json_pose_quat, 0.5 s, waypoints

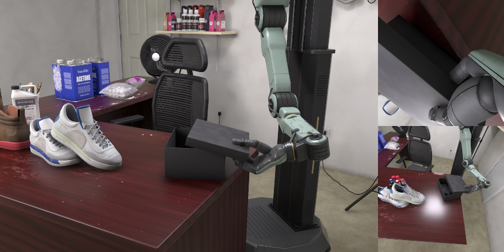R 424 427 105, 83 -38 40, 33 -24 -91, 0, tips 21 43 149, 30 62 150, 6 61 148, -15 58 145. Camera 903 1469 513, -28 -92 -28, -96 29 0
{"arm": {"position": [0.424, 0.427, 0.105], "rotation": [0.427, -0.314, 0.446, -0.721], "gripper": 0.000, "thumb": [0.021, 0.043, 0.149], "index": [0.030, 0.062, 0.150], "middle": [0.006, 0.061, 0.148], "ring": [-0.015, 0.058, 0.145]}}

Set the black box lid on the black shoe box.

{"arm": {"position": [0.424, 0.428, 0.100], "rotation": [0.421, -0.321, 0.449, -0.720], "thumb": [0.021, 0.057, 0.144], "index": [0.027, 0.052, 0.146], "middle": [0.006, 0.059, 0.147], "ring": [-0.015, 0.056, 0.144]}}
